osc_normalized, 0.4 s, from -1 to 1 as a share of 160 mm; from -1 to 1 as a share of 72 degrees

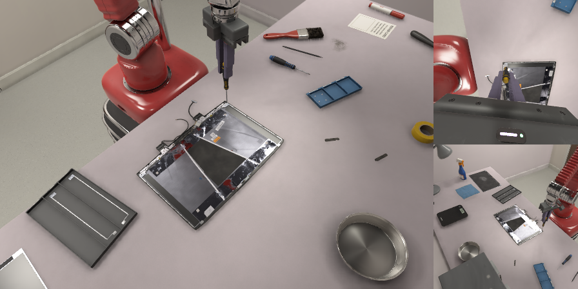R 343 69 144, -1 -4 -100, 98 -20 0, 17. Camera 797 -412 720, -43 39 -82, 74 67 -6

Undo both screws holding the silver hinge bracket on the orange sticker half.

[-0.010, 0.003, -0.020, -0.003, -0.010, -0.577, 0.87]
